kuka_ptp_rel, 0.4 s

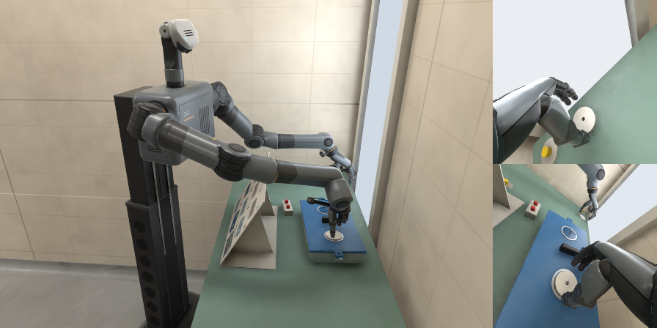R joints 73 18 -80 49 117 -49 -62, 631 60 96, 1 2 -100, -1 100 2, 58, tips 16 9 123, 27 83 125, 6 84 124, -13 40 66. L joints 19 33 17 59 37 -53 -21, 578 588 38, 1 1 -100, -99 -13 -1, 68, tips 16 -5 123, 27 -89 124, 6 -89 124, -13 -40 67. Torso joints 800. Base. Camera 759 -1022 810, -36 84 -40, 92 39 -1

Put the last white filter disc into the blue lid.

R: PTP_REL {A1 2.27, A2 3.10, A3 -1.37, A4 4.75, A5 1.12, A6 0.35, A7 2.79}
R: GRIP(57.6)
R: SET_ring({ring_x 0.1, ring_y -0.1, ring_z 1.0})
L: GRIP(67.7)
